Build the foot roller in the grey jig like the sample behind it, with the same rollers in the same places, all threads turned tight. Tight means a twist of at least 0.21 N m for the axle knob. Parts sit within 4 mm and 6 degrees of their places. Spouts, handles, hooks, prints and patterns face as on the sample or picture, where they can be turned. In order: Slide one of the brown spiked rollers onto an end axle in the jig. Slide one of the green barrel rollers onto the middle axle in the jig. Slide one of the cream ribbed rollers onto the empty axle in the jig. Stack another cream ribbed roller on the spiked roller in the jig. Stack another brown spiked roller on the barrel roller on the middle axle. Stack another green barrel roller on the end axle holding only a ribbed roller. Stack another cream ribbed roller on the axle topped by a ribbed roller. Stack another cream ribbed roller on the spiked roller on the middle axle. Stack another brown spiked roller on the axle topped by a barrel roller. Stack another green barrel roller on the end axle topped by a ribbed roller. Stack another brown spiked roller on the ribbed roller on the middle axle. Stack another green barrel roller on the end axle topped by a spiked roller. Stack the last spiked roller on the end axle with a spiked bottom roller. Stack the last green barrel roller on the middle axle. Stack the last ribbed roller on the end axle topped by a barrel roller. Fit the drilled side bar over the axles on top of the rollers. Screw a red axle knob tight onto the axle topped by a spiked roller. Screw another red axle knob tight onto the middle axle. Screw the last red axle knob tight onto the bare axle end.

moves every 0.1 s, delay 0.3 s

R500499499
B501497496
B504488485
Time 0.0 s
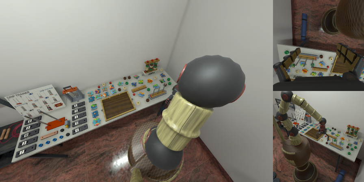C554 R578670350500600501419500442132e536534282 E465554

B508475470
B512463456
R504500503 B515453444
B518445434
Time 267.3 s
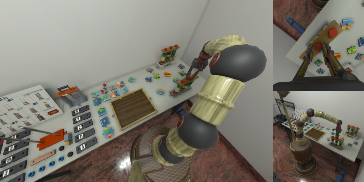C557 R618648389502600503408501539030e569542301 E491556

R496499499501517503500
R496499499501517503500
R496499498501520503500
R496499498502531502500
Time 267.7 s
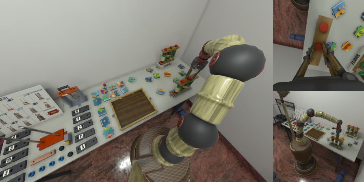C557 R618648389502600502434500575030e569543302 E491556

R496499499502542502500
R496499499502541502500
R497500499502533502500
R497500499502528502500
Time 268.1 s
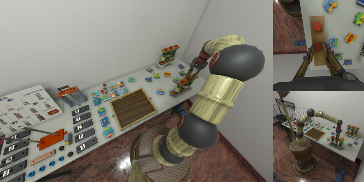C557 R618648389502600501461500592030e569543302 E491556

R497500500502527502500
R497500500502526502500
R497500500502526501500
R497499499502527501500
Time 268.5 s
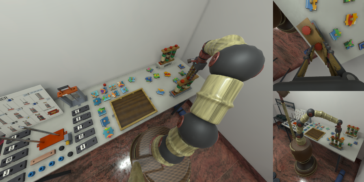C557 R618648389502600501512499599030e569543302 E491556

R499498499500498500500
hold
hold
hold
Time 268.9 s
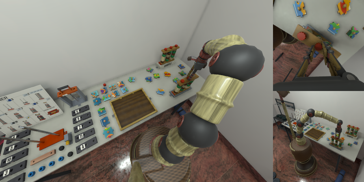C557 R618649389501600501547499588030e570543302 E491556

hold
R498497498500510500500
R498497498500520500500
R498497499500517500500
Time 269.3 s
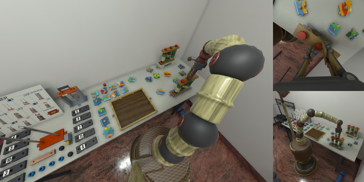C557 R618649389501600501538499592030e570543302 E491556

hold
hold
hold
R499498499500500500500
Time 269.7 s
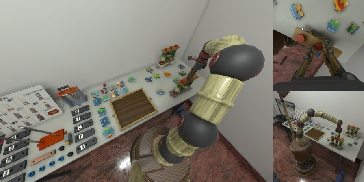C557 R618649389501600500554499584030e570543302 E491556

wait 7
R499498499500500500516
hold
hold
hold
hold
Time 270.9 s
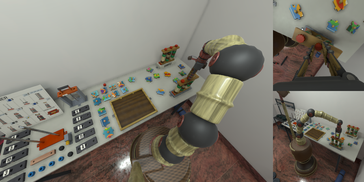C557 R618649389501600500554499584030e570543303 E491556

hold
hold
hold
R494485499501501500500
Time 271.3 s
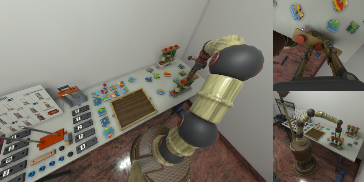C557 R618649389501600500554499584046e570543303 E491556

R487473500
R474471501500494500500
R463482501499486500500
R452489503500482500500
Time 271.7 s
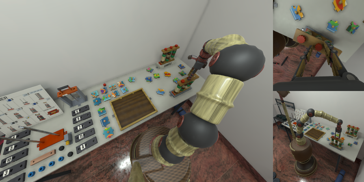C557 R617645389501600501555498583046e569543302 E491556

R446491504500482501500
R442493504500483501500
R442496504499483501500
R441498504500485501500
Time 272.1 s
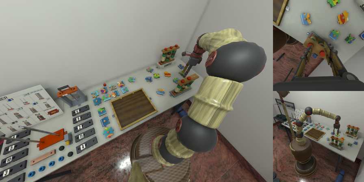C557 R601639391501600501538498592046e563539298 E491556

R443501503500487501500
R450503502500485501500
R458504503500483501500
R459507503500481501500
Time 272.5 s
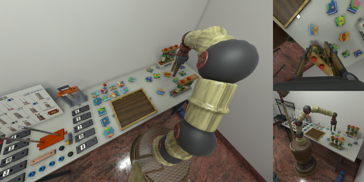C557 R577638393501600501516499599046e554536296 E491556

R455509503500481501500
R449511503500481501500
R445512504500481501500
R444514504500481501500
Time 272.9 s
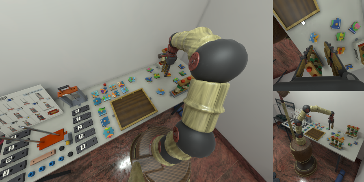C557 R558641394501600501491499600046e549536296 E491556

R444514504500481501500
R445513504500481501500
R445513504500481501500
R445513504500481501500
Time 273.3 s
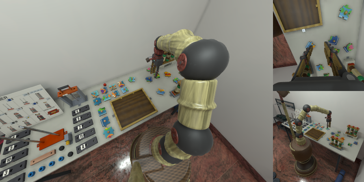C557 R536646396501600500464500593046e542538299 E491556

R445513504500481501500
R445513505501481501500
R445514504501481501500
R445513504500481501500
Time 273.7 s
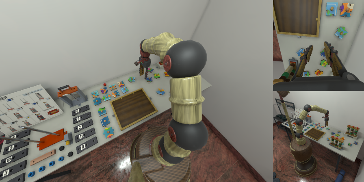C557 R513652398501600500440501580046e534541304 E491556

R445513505500481501500
R445513505500481501500
R446514504500481502500
R446513504500482502500
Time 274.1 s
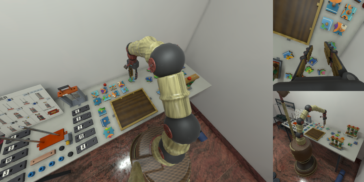C557 R489659400501600500420501560046e524546310 E491556

R446513504500482501500
R445513505500481501500
R445513505500481501500
R446513504501481501500
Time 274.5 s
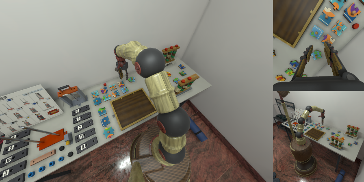C557 R466665402500600499407501536046e512554316 E491556

R446513504501481501500
R446513504500481501500
R445513505500481502500
R448513504500482502500
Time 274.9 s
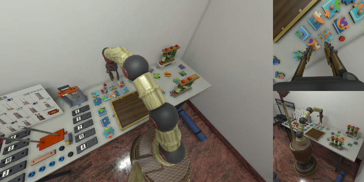C557 R443671404501600500400501509046e499564321 E491556

R453511503500484501500
R465507502501488501500
R477505501501492501500
R489501500501495501500
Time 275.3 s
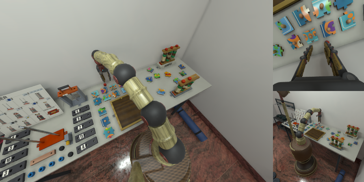C557 R420677406500600499402500483046e486579327 E491556

R496499500
R499498500
R500498499500500501500
hold
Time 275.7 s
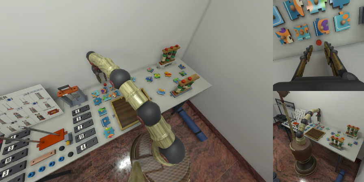C557 R411680407501600499404500471046e479589328 E491556

hold
hold
hold
R503498499
R504497499
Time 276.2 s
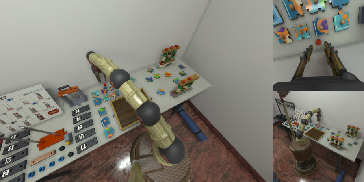C557 R411680407500600499404500471046e479590329 E491556

hold
hold
hold
R501509499
R502519499
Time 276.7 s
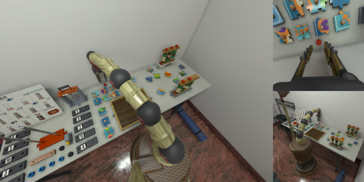C557 R411679407500600500404500471046e479589329 E491556

R502529499
R502530499500499500500
R502525498
R501516498501500500476
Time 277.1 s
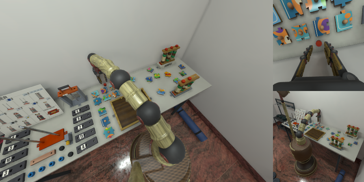C557 R411685407500600499404500471046e479591329 E491556

R501506499
R501503499
R502501499
hold
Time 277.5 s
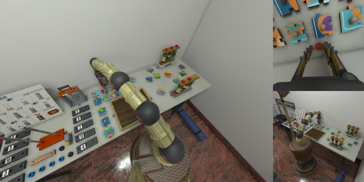C557 R412695407500600500404500471046e478596330 E491556

hold
hold
hold
hold
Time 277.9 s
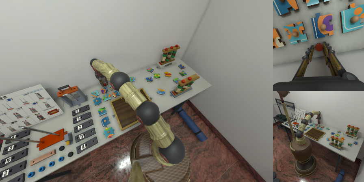C557 R412696407500600500404500471031e478596330 E491556

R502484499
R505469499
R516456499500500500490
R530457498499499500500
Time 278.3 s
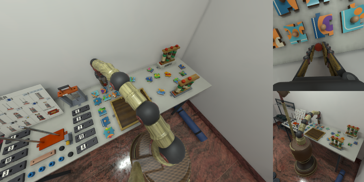C557 R412696407500600500404500471030e478596330 E491556

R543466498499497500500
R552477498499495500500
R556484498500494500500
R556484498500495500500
